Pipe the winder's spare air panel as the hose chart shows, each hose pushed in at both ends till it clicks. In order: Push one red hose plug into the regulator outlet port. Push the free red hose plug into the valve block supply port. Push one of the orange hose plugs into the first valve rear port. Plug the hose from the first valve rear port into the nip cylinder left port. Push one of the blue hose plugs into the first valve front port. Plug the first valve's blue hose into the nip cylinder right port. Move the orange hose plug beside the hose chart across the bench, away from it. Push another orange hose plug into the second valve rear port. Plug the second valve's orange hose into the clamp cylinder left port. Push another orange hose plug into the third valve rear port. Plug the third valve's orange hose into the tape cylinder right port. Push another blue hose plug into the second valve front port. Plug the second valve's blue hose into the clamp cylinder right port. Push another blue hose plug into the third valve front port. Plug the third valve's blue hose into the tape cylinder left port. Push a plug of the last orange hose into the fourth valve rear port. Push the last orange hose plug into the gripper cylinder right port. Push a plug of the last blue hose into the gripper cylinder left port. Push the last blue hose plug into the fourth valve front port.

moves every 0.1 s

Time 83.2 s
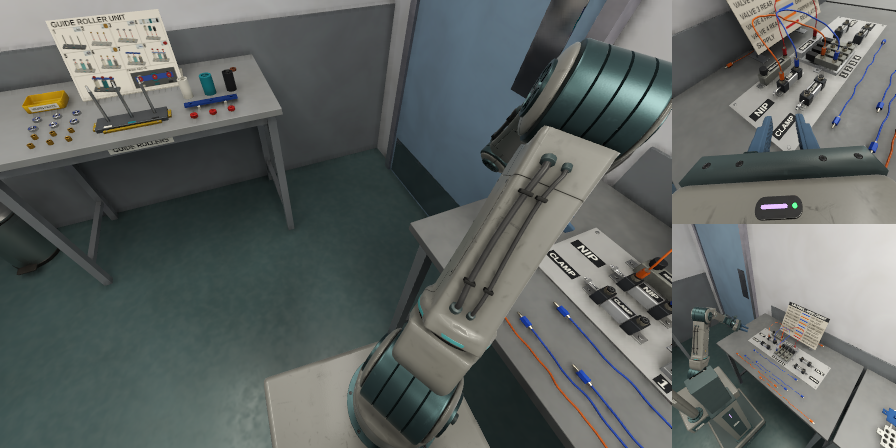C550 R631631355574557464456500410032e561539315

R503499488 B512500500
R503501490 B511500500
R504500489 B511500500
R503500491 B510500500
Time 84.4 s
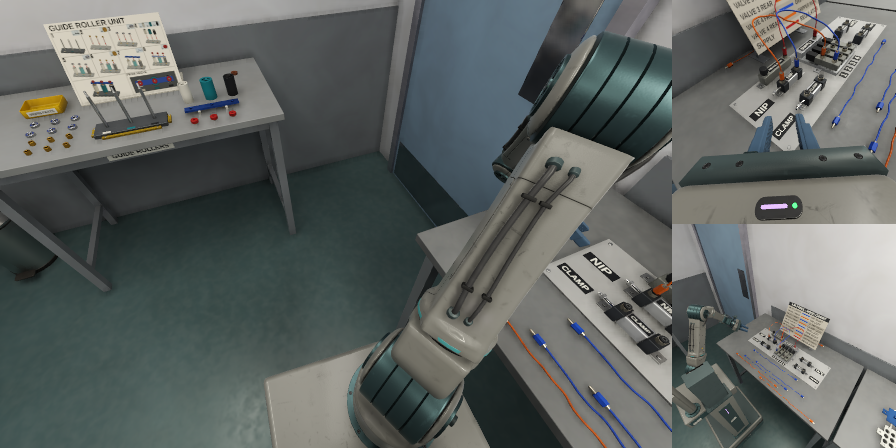C550 R633631345574557464456500410032e560536311

R500500499
hold
B500500499
R501500499 B500500498
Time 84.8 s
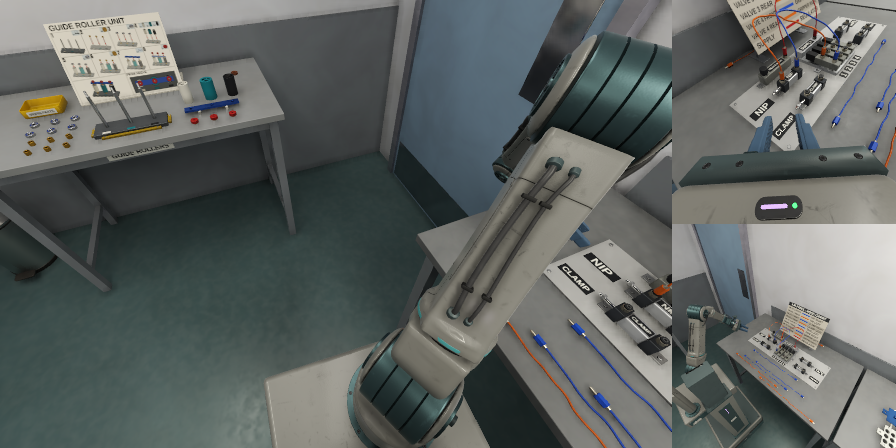C550 R633631345574557464456500410032e560536311

R500500500 B500500497
B500500496
R499500501 B500500495
R499500502 B501500494
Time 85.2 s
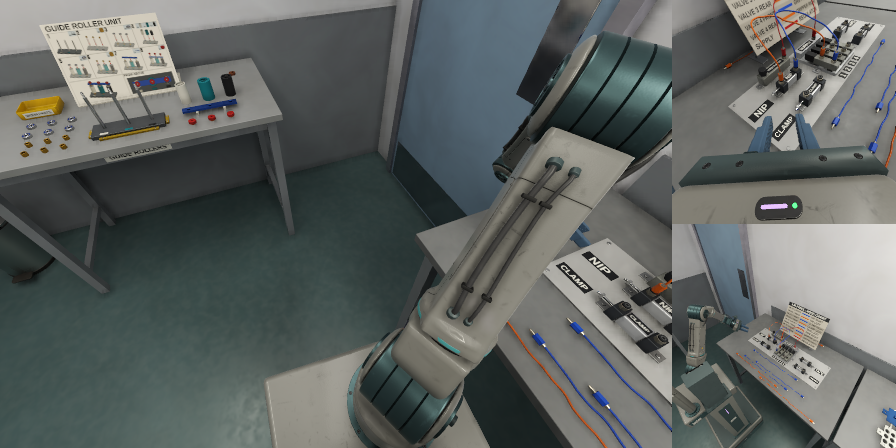C550 R633631345574557464456500410032e560536310

R498500502500499500500 B501500494
R497500503 B501500493
R496499503500499500500 B501500493
R496500504500499500500 B501500492
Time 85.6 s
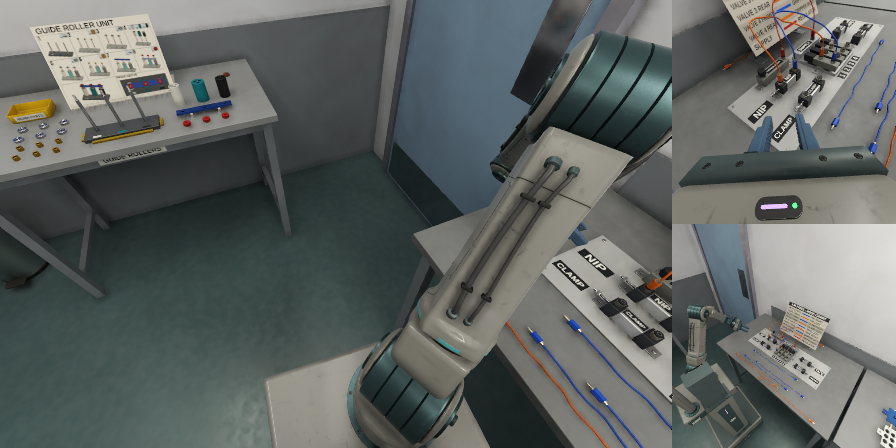C550 R632631346574557465457500410032e560536311

R496500505 B501500491
R495500504500498500500 B501500490
R495500504 B501500489
R494500505500498500500 B501500489
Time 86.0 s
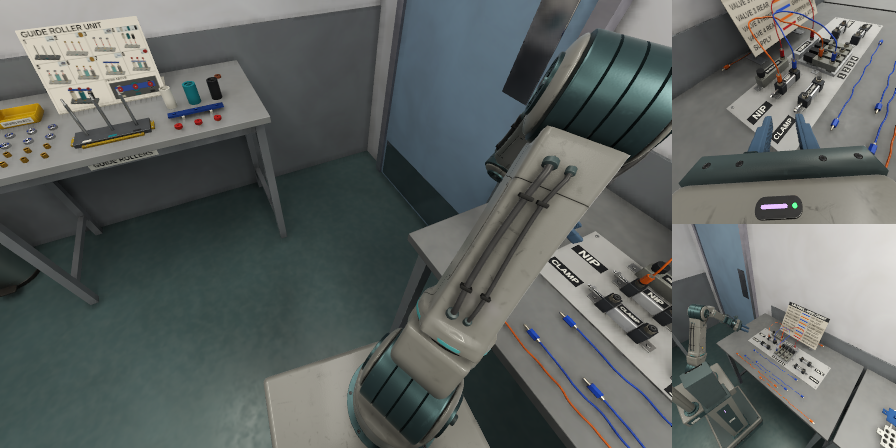C550 R630631348575557467459500409032e559536311

R494500507500498500500 B501500489
R494500507500498500500 B501500488
R493500506500498500500 B501500487
R493500506500498500500 B501500486
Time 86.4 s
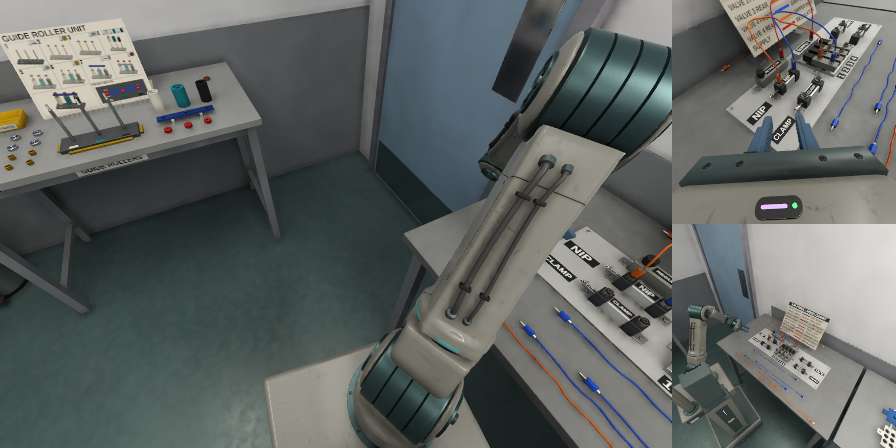C550 R628631351576557469462500408032e558536312

R492499507500497500500 B502500485
R492499508500497500500 B502500485
R491500508500497500500 B502500484
R491501508500497500500 B501500484
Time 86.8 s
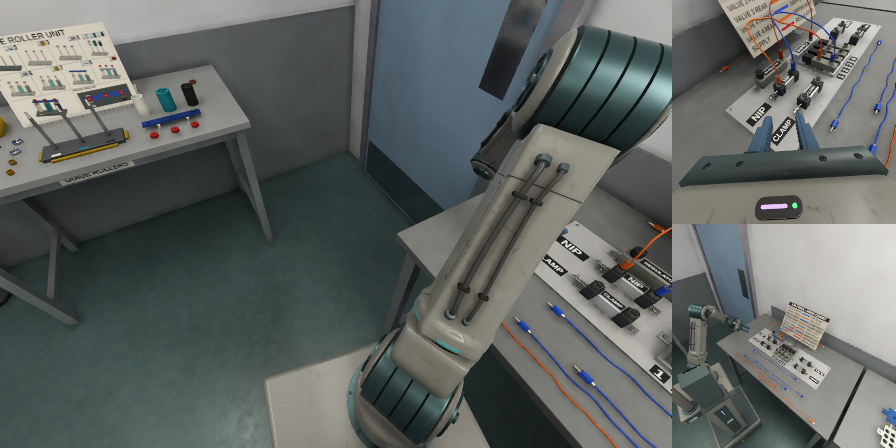C550 R625631354577557472465500406032e556535312

R490500508500497500500 B502500483
R489500509500497500500e499500499 B502500482
R489500509500497500500 B502500481
R489500508500497500500 B502500481
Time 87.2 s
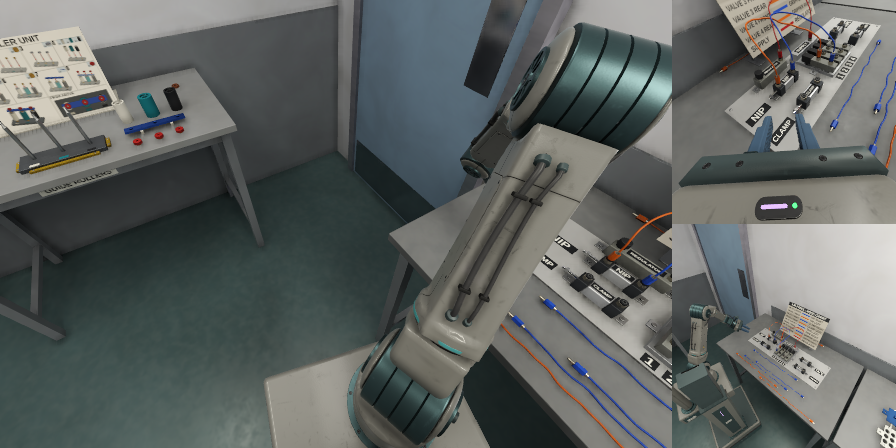C550 R620630357578557475469500405032e555535312

R489500509500496500500 B502500481
R487500510500496500500 B502500480
R487500510500496500500 B502500479
R487500509500496500500 B502500478
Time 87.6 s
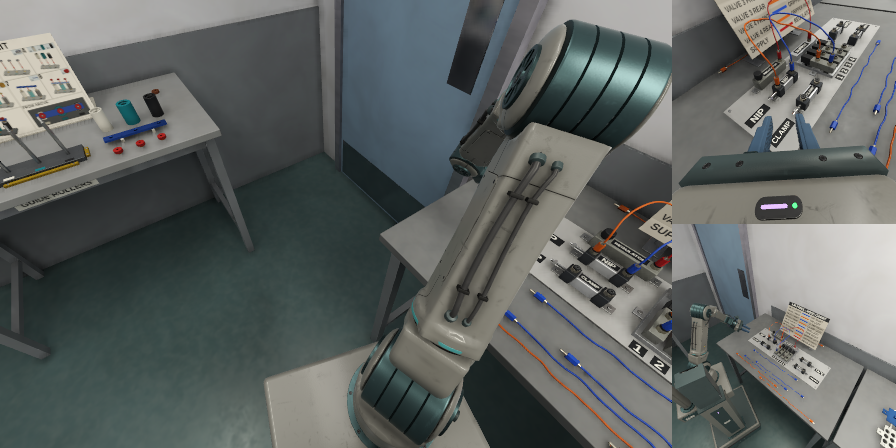C550 R615630361579557479475500403032e553535313

R486500510500496500500 B502500478
R485500510500496500500 B503500478
R484500510500496500500 B503500478
R484500510500496500500 B502500477
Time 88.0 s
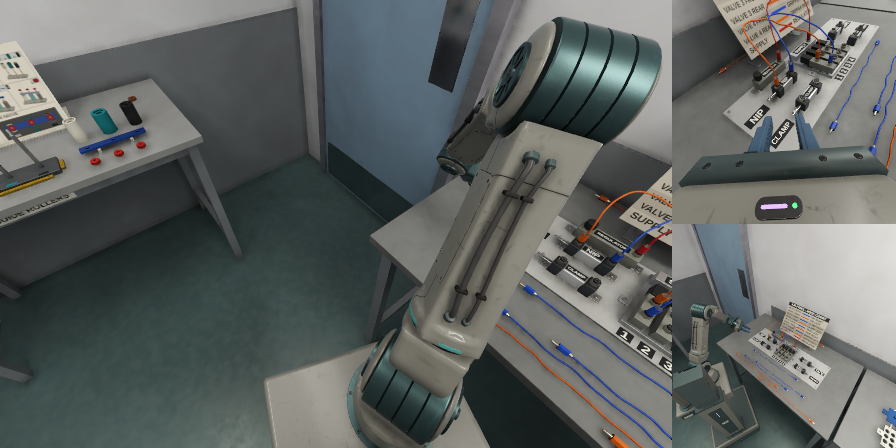C550 R609630365581557484480500402032e551534314

R484500510500495500500 B502500477
R484500509500495501500 B502500476
R483500510500495501500 B503500476
R482500509500496500500 B503500475
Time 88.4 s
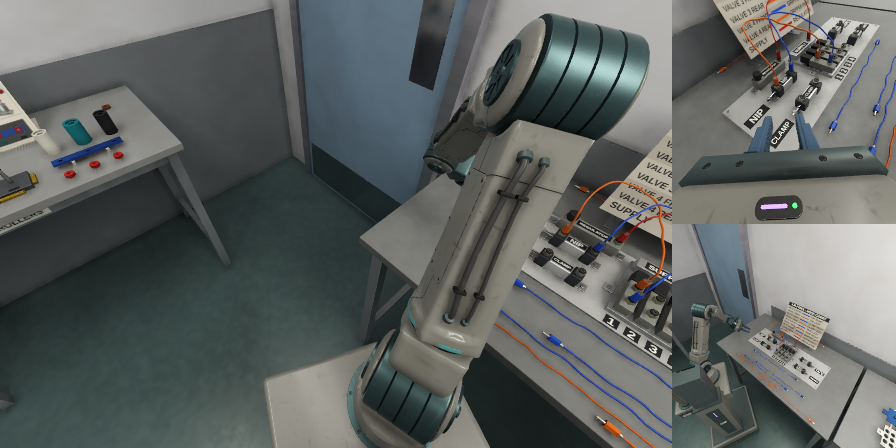C550 R603630369581558489487500401032e549534314

R482500509500496500500 B503500475
R481500509500495500500 B502500475
R482500509500495500500 B503500475
R481500508500495500500 B503500474
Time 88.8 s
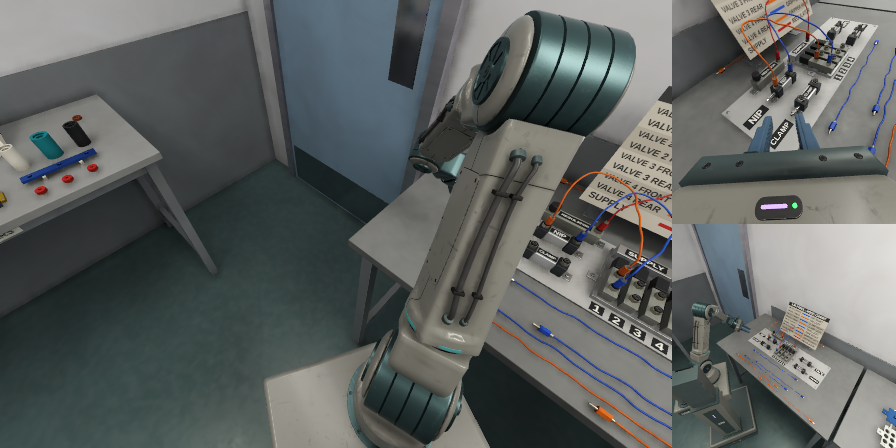C550 R596630372582557494492500400032e546533314

R480500509500495500500 B503500474
R480500508500495500500 B502500473
R480500508500495500500 B503500474
R480500508500495500500 B503500473
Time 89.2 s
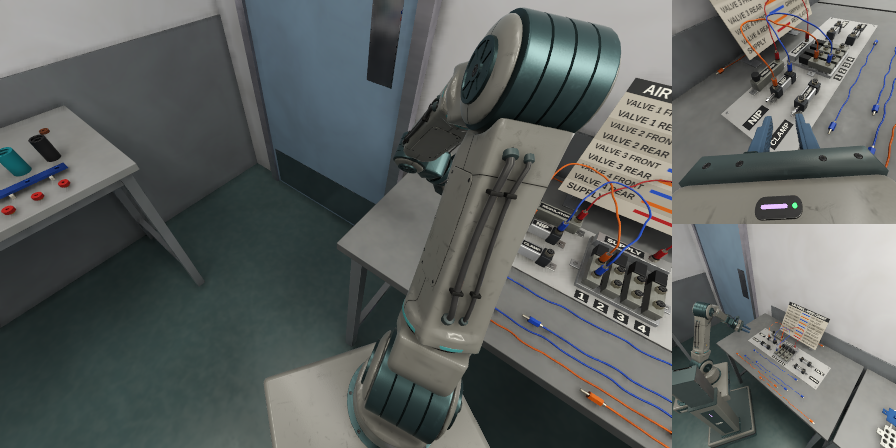C550 R587630376582557500500500400032e543533315

R479500508500495500500e497499501 B503500473
R479500507500495500500 B503500473
R479500506500495500500 B503500473
R478501507500494500500 B503500473
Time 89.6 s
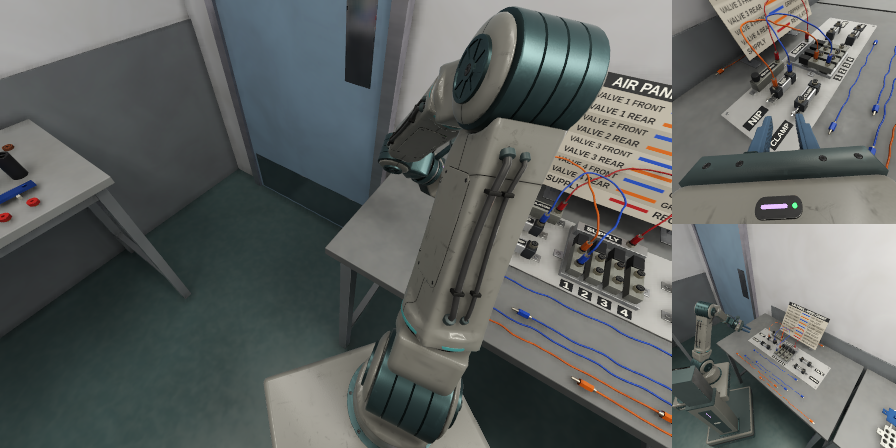C550 R578631379582557506508500400032e541533316

R478500506500494500500 B503500472
R478500505500495500500 B503500473
R478500505500495500500 B503500473
R477500505500495500500 B502500473
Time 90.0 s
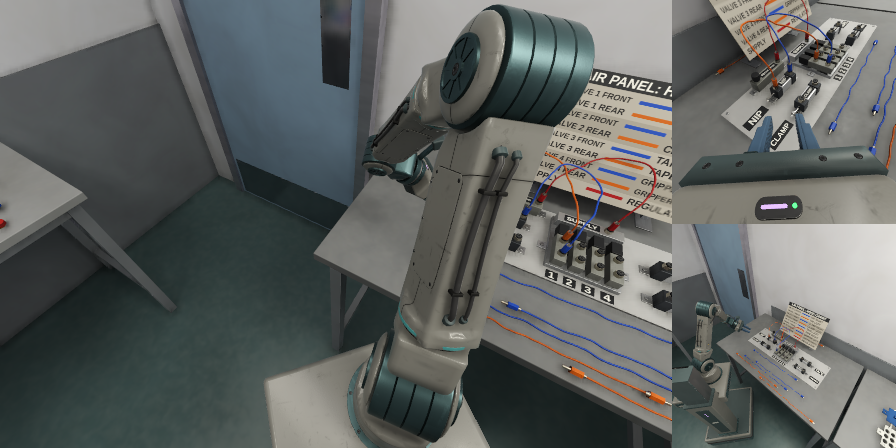C550 R569631381581557513515500401032e538533316

R478500504500494500500 B502500472
R477500504500494500500 B503500472
R477500503500495500500 B503500473
R477500503500495500500 B503500473
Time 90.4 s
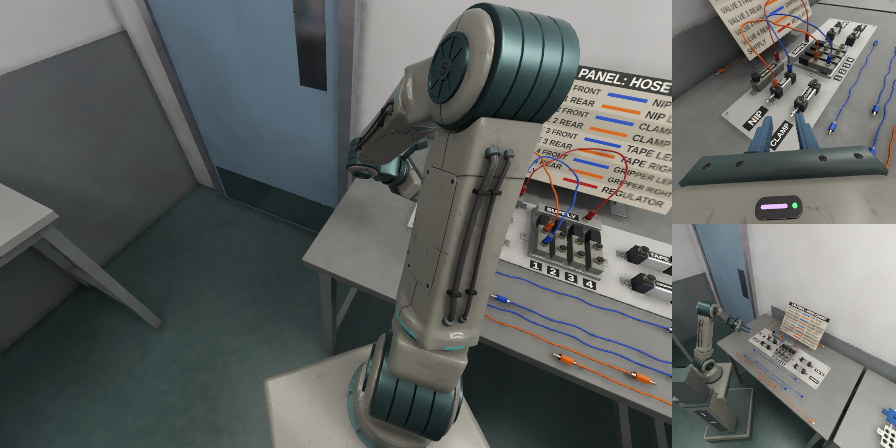C550 R560631382580557519523500403032e535532316

R478500502500495501500 B503500473
R477500502500494501500 B503500473
R477500502500495500500 B503500473
R477500501500495500500 B503500473
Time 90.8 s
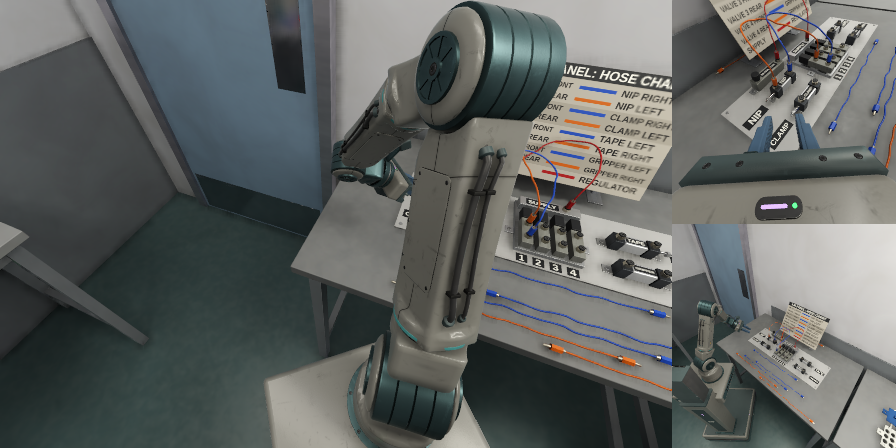C550 R551631383578557525530500405032e532532316

R478500501500495500500e497501502 B503500473
R478500501500494500500 B503500474
R478500500500495500500 B503500474
R477500500500495500500 B503500475
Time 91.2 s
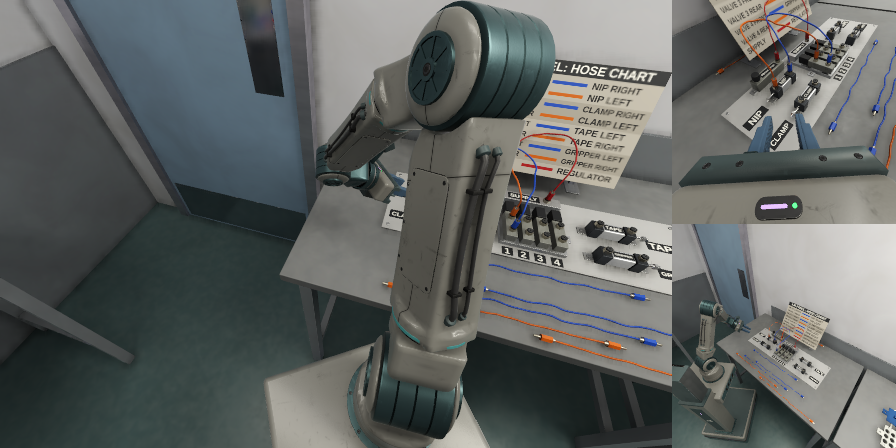C550 R542630383576557531538500407032e530532316

R478500499500495500500 B502500475
R479500499500495500500 B502500475
R479500498500495500500 B502500475
R479500498499495500500 B503500475
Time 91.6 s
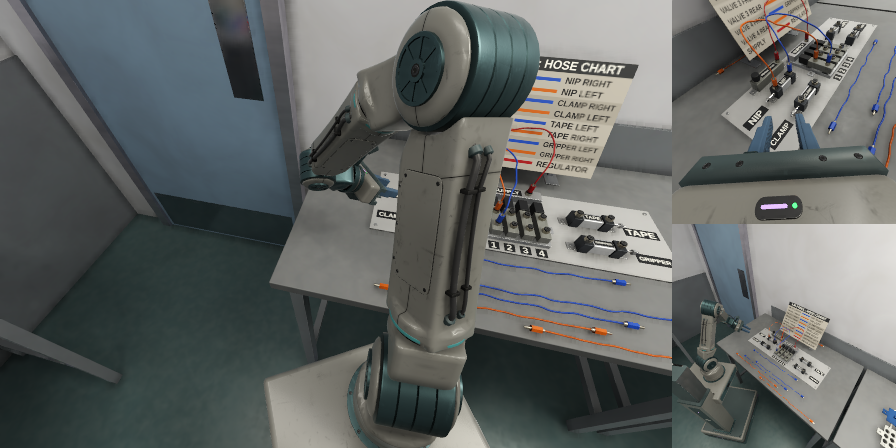C550 R533631383574557536544500410032e527532316

R479500498499495500500 B503500476
R480500498500495500500 B503500476
R479500497500495500500 B502500477
R480500497500495500500 B502500477
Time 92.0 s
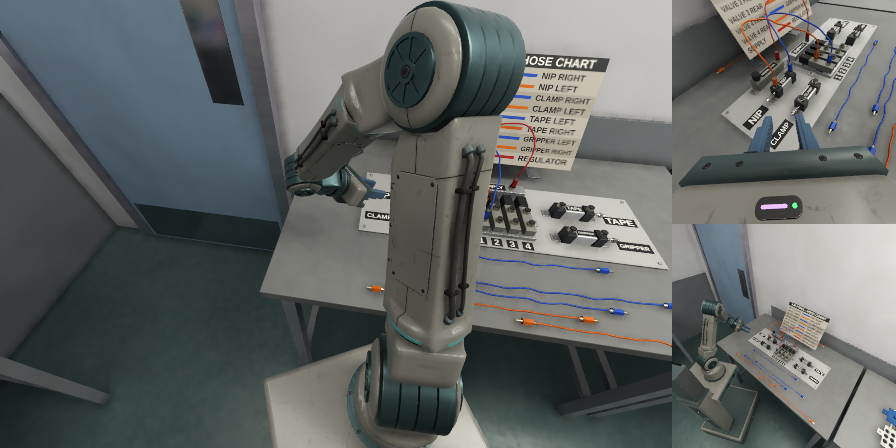C550 R524631382571557541550500414032e525532316

R481500497500495500500 B502500478
R482500497500496500500 B503500478
R481500496500496500500 B503500479
R481500496500496500500 B502500479
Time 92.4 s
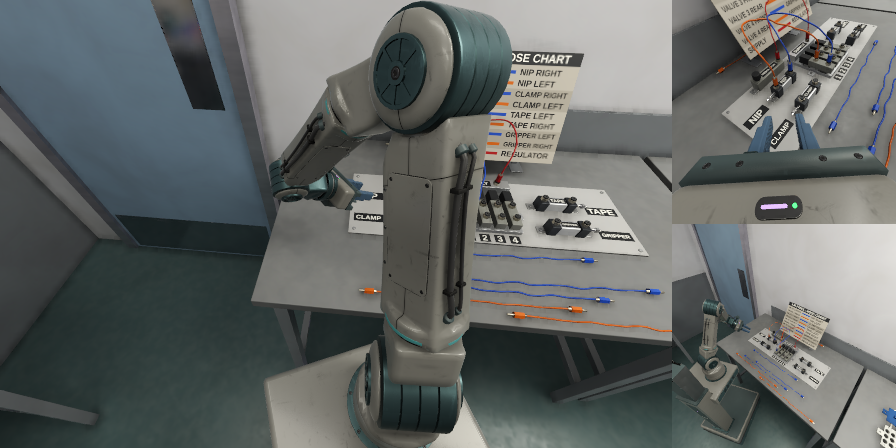C550 R517630380568557545556500417032e522532316

R483500495500495500500e497501501 B502500480
R484500495500496500500 B502500480
R484500496500496500500 B502500481
R483500496500496501500 B502500481
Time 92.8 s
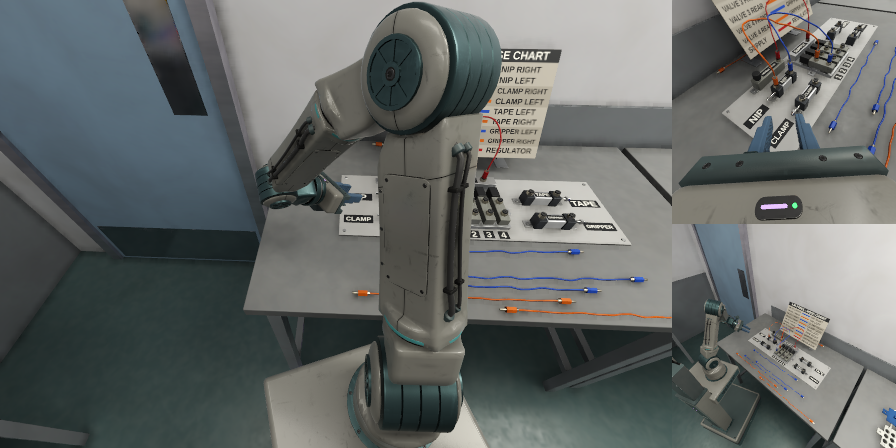C550 R510631378566557550560500420032e520532316

R484500495500496501500 B502500482
R485500495500496500500 B502500483
R485500496500496500500 B502500483
R486500495500497500500 B502500484
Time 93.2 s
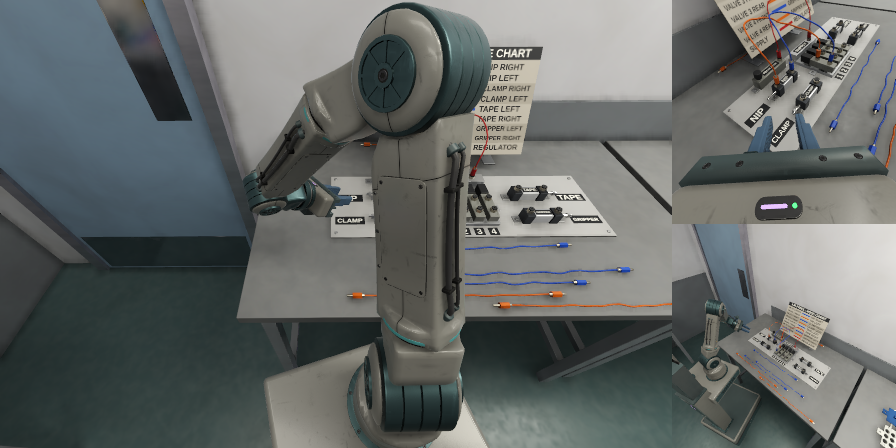C550 R503631376562557553565500424032e518532316

R487500495500497500500 B502500484
R488500495500497500500 B501500485
R488500495500497500500 B501500486
R488500495500497500500 B501500487
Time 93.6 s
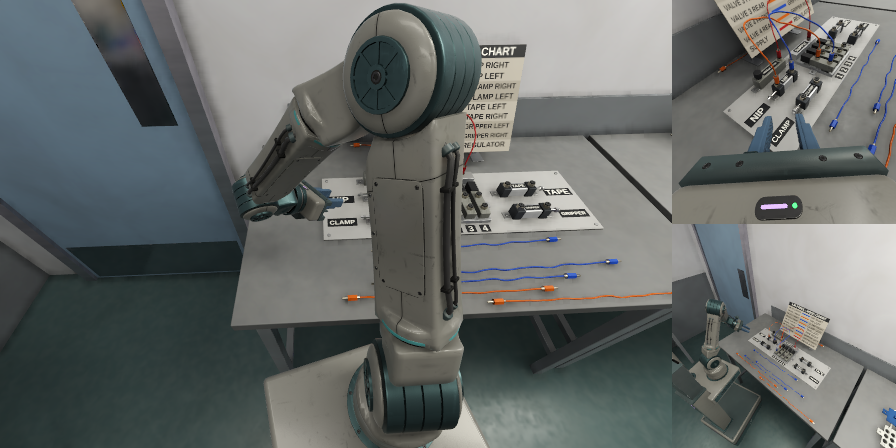C550 R499631374560557556568500426032e517532316

R488500496500497500500 B502500487
R489500496500497500500 B502500487
R490500496500497500500 B501500488
R491500496 B501500490
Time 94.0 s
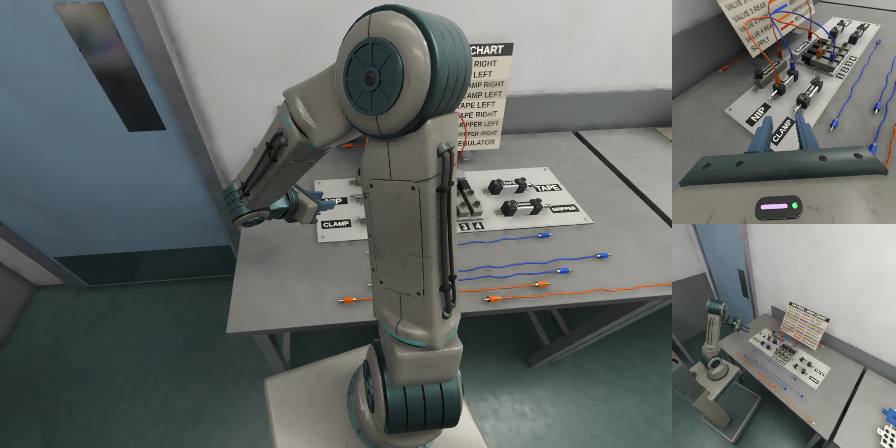C550 R494631372558557558571500430032e515532315

R491500496500498500500 B501500491
R491500497500498500500 B501500491
R493500497500498500500 B501500491
R494500496500498500500 B501500492
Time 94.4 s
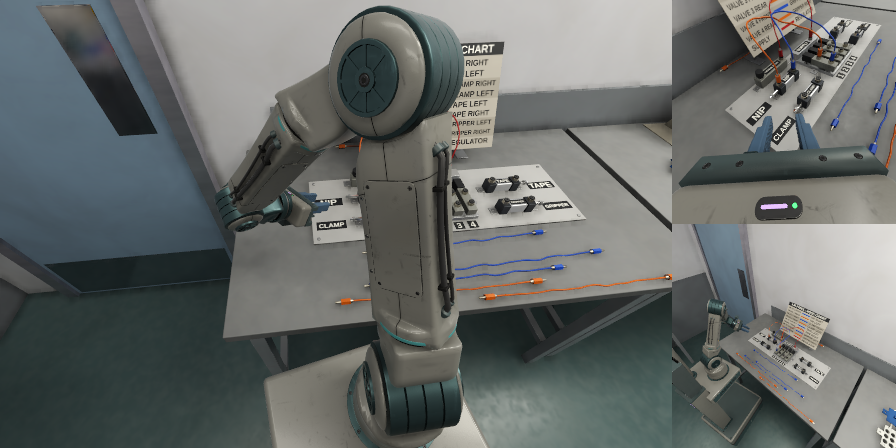C550 R490630371556557560573500432032e513532316

R494500497500498500500 B501500493
R493500497500498500500 B500500494
R494500497 B500500495
R495500497500499500500 B500500496
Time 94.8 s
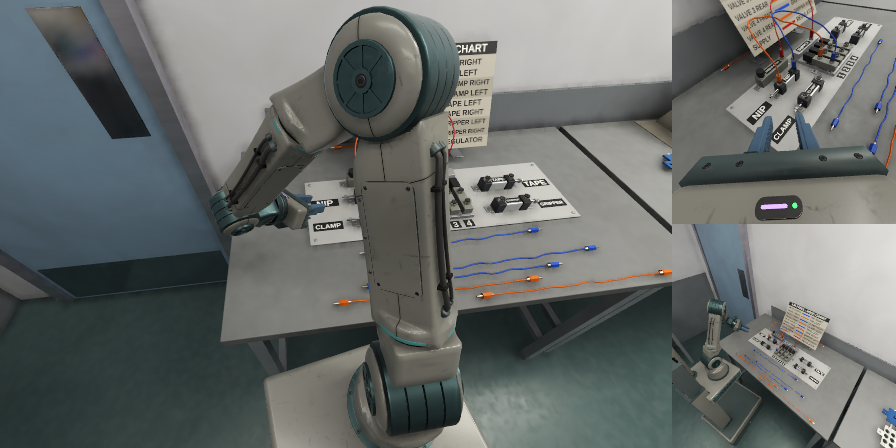C550 R488631370555557561575500434032e512532315

R496500498500499500500 B501500496
R497500499e502501502
R498500499500499500500e502501503 B500500498
R498500499
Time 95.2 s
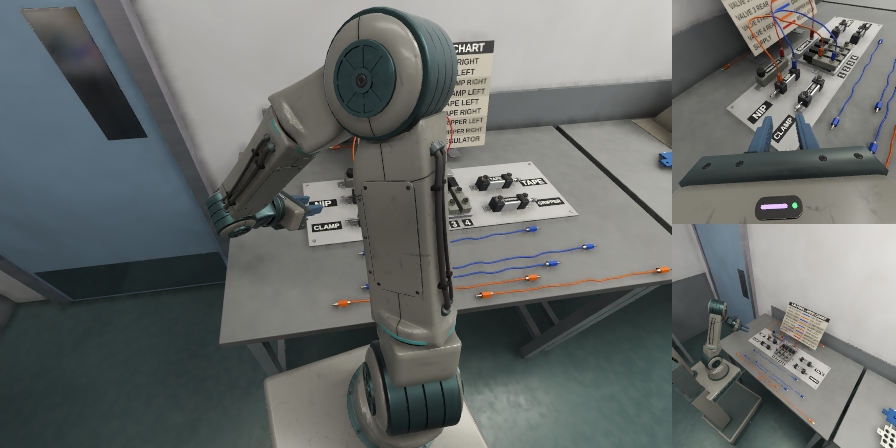C550 R486631369554557562576500434032e512533316

hold
R498500499
R498500500500499500500
hold
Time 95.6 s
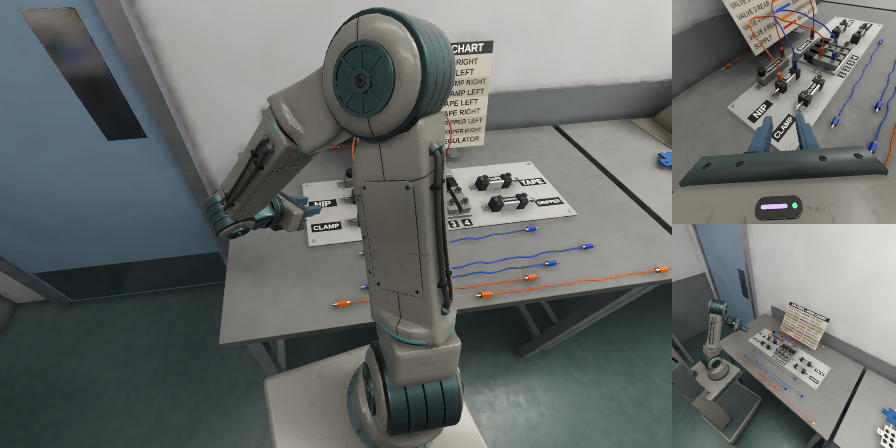C550 R485631369553557562576500435032e512533316

hold
hold
R498501514
R496502530
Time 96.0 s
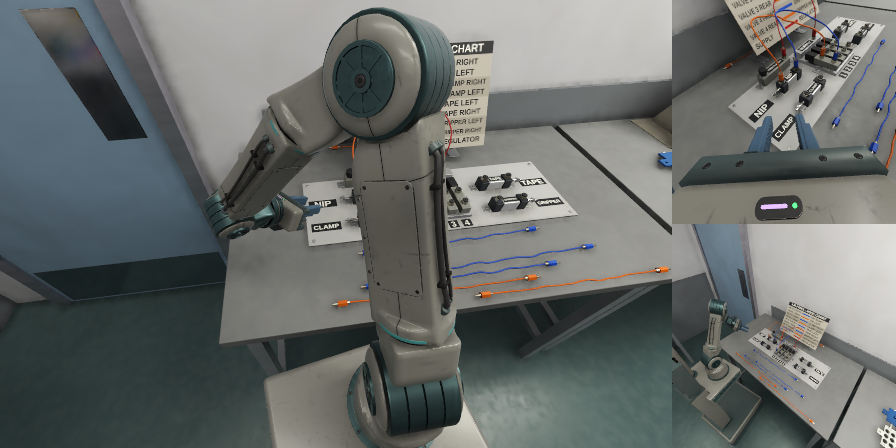C550 R485631371553557563576500436032e512533317

R494505545
R494505553
R493506560e499523533
R493507564e499527535
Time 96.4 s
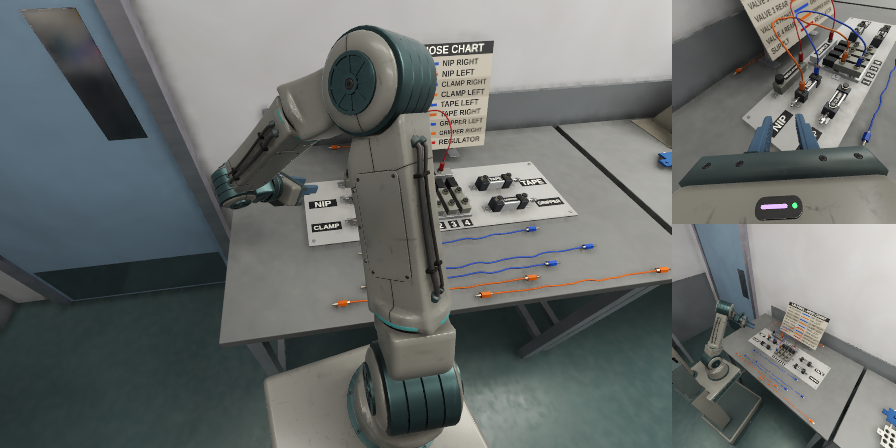C550 R482632391553557562576500435032e511541328

R494508567e498529534
R495508567e496530531
R497508567e496532530
R499509566501498499500e496534529
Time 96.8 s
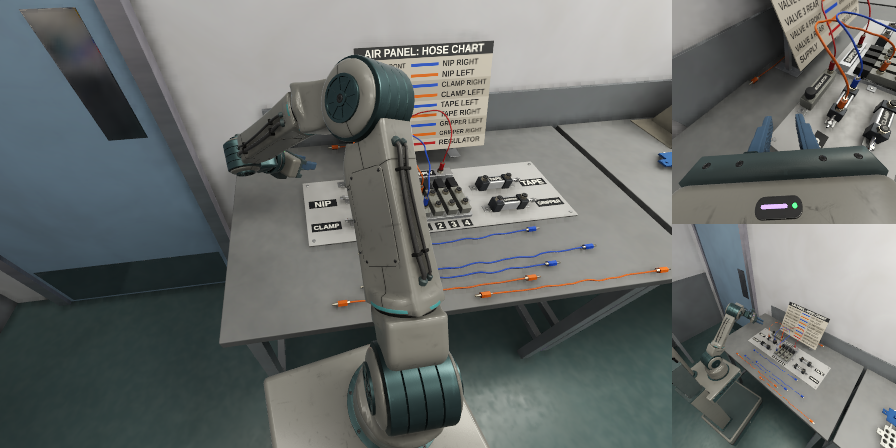C550 R480636418553558562576500435032e510553342

R503511566
R507513565
R514515563
R521517559
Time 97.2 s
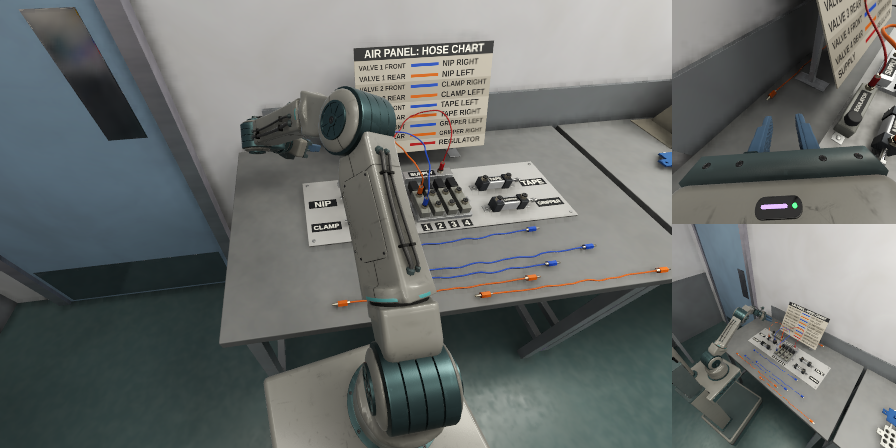C550 R483641444553557563576500436032e508568352

R526519553e506538521
R527519547500499500500e507538519
R525517540
R522515532
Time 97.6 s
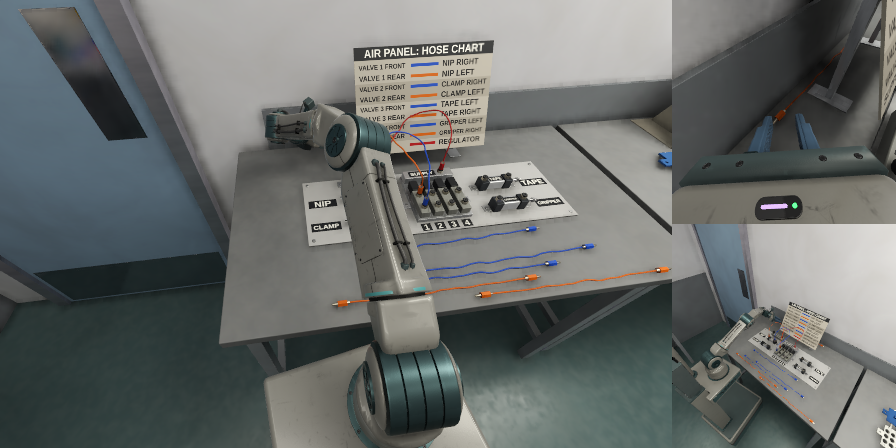C550 R494649464553558562577499436032e510584360

R518512524
R515510518
R509506510
hold
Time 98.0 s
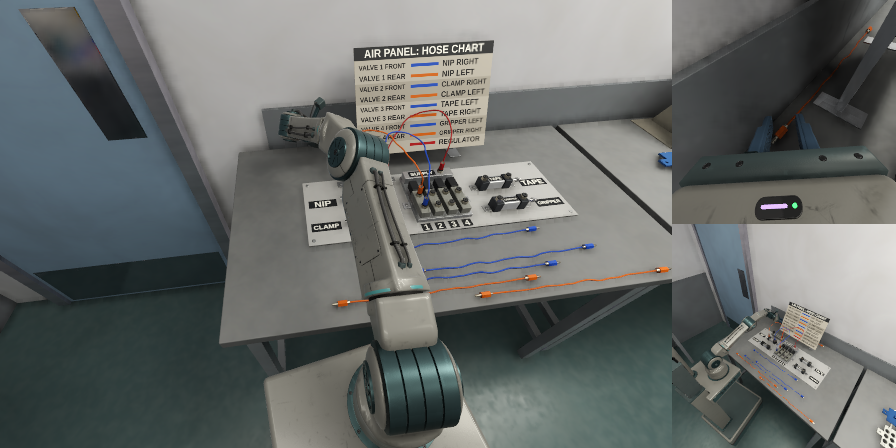C550 R500653472553558563577500436032e510591362

hold
R500499500
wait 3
R500499500
hold
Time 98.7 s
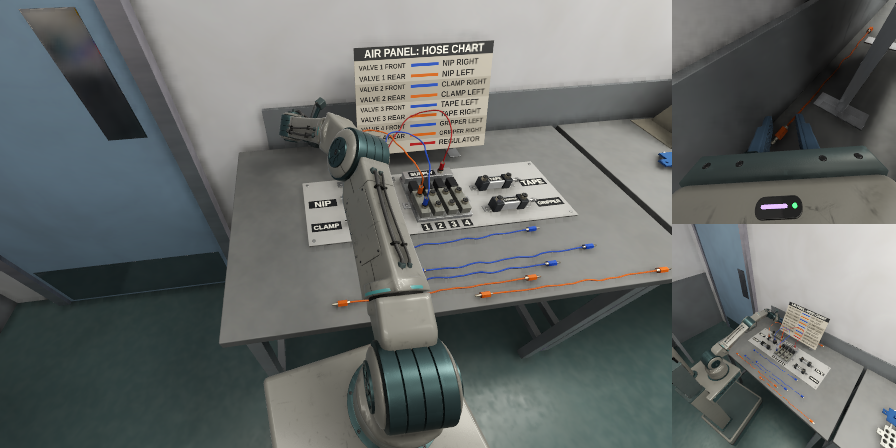C550 R500653472552557563577500436032e510591362

hold
hold
R499512504
R498524507
